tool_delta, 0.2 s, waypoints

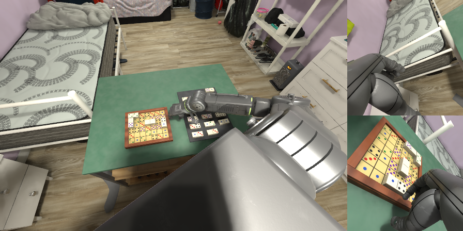R 12 619 388, 1 99 16, -99 -1 11, 20, tips 12 16 104, 12 63 105, 5 36 62, -9 34 54, -18 32 49. L -516 282 36, 0 100 0, 57 0 -82, 81, tips 13 10 103, 18 -89 104, 3 -90 105, -11 -90 102, -24 -88 86. Base. Head -35 57. Camera 1416, 0 84 55, 100 0 0

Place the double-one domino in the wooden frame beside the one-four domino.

R472322513511511588501t500500500i500500500m500500500r500500501l500500499 L500500500500500500500 B500500500
